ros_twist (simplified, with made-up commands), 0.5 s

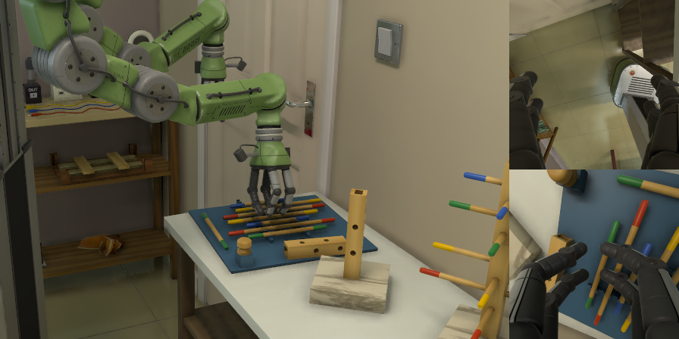R 482 37 88, 5 -30 -95, -58 77 -27, 14, tips 19 -15 146, 18 15 147, -18 15 146, -18 -15 146. L 332 478 187, 0 0 -100, 13 -99 0, 126, tips 18 74 147, 18 -74 147, -18 -74 147, -18 74 147. Base. Camera 414 -1392 712, 2 94 -35, 100 -1 3

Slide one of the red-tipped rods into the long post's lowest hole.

right_twist: {linear: {x: -0.029, y: 0.051, z: -0.028}, angular: {x: 0.52, y: 0.02, z: -0.48}}
right_gripper: {position: 0.014}
right_thumb: {thumb_x: 0.000, thumb_y: 0.000, thumb_z: 0.000}
right_index: {index_x: 0.000, index_y: 0.000, index_z: 0.000}
right_middle: {middle_x: 0.000, middle_y: 0.000, middle_z: 0.000}
right_ring: {ring_x: 0.000, ring_y: 0.000, ring_z: 0.000}
left_twist: {linear: {x: 0.000, y: 0.000, z: 0.000}, angular: {x: 0.00, y: 0.00, z: 0.00}}
left_gripper: {position: 0.126}
left_thumb: {thumb_x: 0.000, thumb_y: 0.000, thumb_z: 0.000}
left_index: {index_x: 0.000, index_y: 0.000, index_z: 0.000}
left_middle: {middle_x: 0.000, middle_y: 0.000, middle_z: 0.000}
left_ring: {ring_x: 0.000, ring_y: 0.000, ring_z: 0.000}
cmd_vel: {linear: {x: 0.000, y: 0.000}, angular: {z: 0.000}}
